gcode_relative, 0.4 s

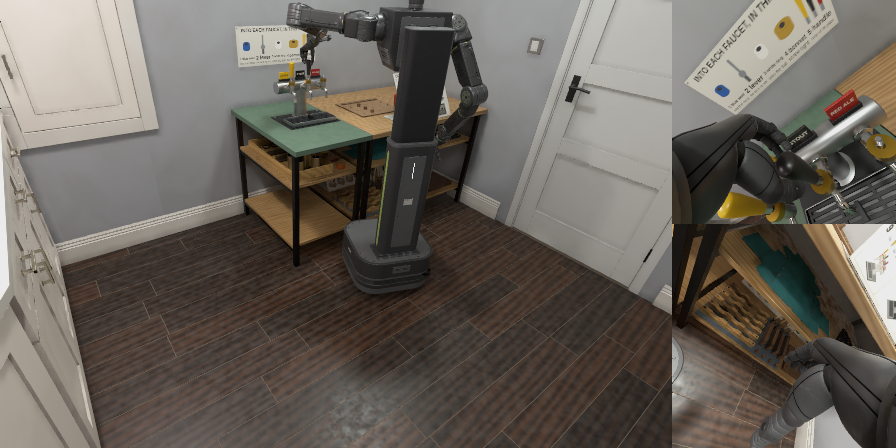R 164 -299 660, -7 -19 -98, 99 13 -10, 81, tips 13 -10 103, 18 89 104, 3 90 105, -11 90 102, -24 88 86. L 569 347 1085, 1 0 -100, -89 -45 0, 37, tips 13 -14 104, 20 -64 105, 5 -64 105, -8 -33 55, -18 -32 50. Base. Camera -1661 829 1515, 80 -25 -55, -27 -96 5

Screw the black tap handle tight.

T2 G91 G1 X0.1 Y0.3 Z0.3 A-0.3 B-0.1 C0.0 S35.1
T2 M100 (thumb) 0.0 -2.1 0.0
T2 M100 (index) -1.0 0.8 0.0
T2 M100 (middle) 0.1 1.4 0.1
